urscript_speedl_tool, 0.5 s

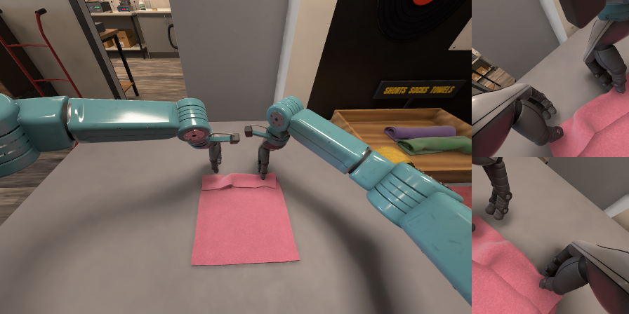R 86 446 400, -9 88 -47, -1 47 88, 0, tips 15 35 125, 21 50 126, 5 50 126. L -60 406 402, 9 99 -14, 2 -14 -99, 26, tips 15 -26 124, 22 -68 125, 4 -67 125. Base. Head 0 43. Camera 1285, 0 68 73, 100 0 0

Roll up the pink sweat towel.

speedl(in_tool([0.000, 0.000, 0.000, 0.00, 0.00, 0.00]), a=5) # right
rq_move(255) # right
set_thumb([0.000, 0.000, 0.000]) # right
set_index([0.000, 0.000, 0.000]) # right
set_middle([0.000, 0.000, 0.000]) # right
speedl(in_tool([-0.002, -0.001, 0.027, -0.05, 0.02, 0.00]), a=5) # left
rq_move(185) # left
set_thumb([0.000, 0.000, 0.000]) # left
set_index([0.000, 0.000, 0.000]) # left
set_middle([0.000, 0.000, 0.000]) # left
set_base([0.000, 0.000, 0.000])
set_head([0.00, 0.00])
